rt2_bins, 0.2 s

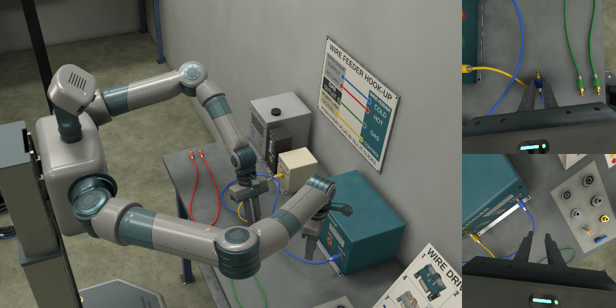R 660 -414 139, 0 0 -100, -67 -75 0, 32. L 585 -165 35, 4 -34 -94, -99 -13 0, 18. Base. Camera 51 -1278 1364, 29 72 -63, 93 -37 0

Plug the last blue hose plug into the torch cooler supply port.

0 128 128 128 128 128 128 191 126 142 165 128 128 130 255 128 128 128
